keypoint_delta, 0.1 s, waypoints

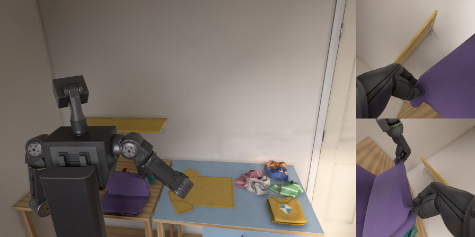R -276 904 1394, -15 89 44, -68 -42 60, 0, tips 8 36 104, 17 44 106, 4 50 105, -10 41 101, -23 40 92. L -510 905 1435, -5 81 58, -8 58 -81, 2, tips 17 -30 106, 16 -47 107, 2 -41 107, -10 -38 102, -24 -40 92. Base. Camera 1906, -2 36 93, 100 5 0

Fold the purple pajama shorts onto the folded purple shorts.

R496528475503502498496498503t506515494i500487495m499494497l500500500 L496525480499503495499509488t498480493i500512496m502508496r500500500l500500500 B500499500
